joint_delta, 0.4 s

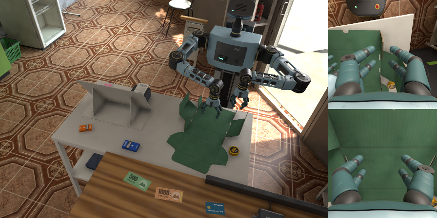R joints 84 17 -98 96 83 -81 -8, 419 2 885, 0 0 -100, 4 100 0, 80, tips 18 -48 131, 19 48 131, -19 47 131, -19 -48 131. L joints 82 52 -83 130 86 -95 -14, 356 150 962, 0 3 -100, 3 100 3, 30, tips 19 23 132, 19 -23 131, -19 -23 131, -19 23 131. Torso joints 701. Base. Camera 1630 185 2022, -67 -28 -68, -41 91 2

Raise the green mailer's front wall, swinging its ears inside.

R491498493494491509499501t500500500i500500500m500500500r500500500 L478499478493465515495499t500500500i500500500m500500500r500500500 B500500500
